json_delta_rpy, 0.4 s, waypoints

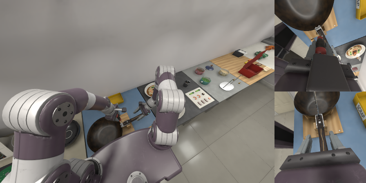R 297 -156 151, -1 74 -67, 100 1 -1, 60. L 302 -9 260, 0 -18 -98, 80 -59 11, 31. Base. Camera 10 -32 892, 56 -25 -79, -41 -91 0

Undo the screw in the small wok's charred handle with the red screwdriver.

{"right": {"position": {"x": 2.7, "y": 3.5, "z": -38.4}, "rotation": {"roll": -0.3, "pitch": 0.0, "yaw": 0.5}, "grip": 0.15}, "left": {"position": {"x": -0.1, "y": -0.2, "z": -0.1}, "rotation": {"roll": 0.0, "pitch": 0.1, "yaw": 0.0}, "grip": 0.22}}
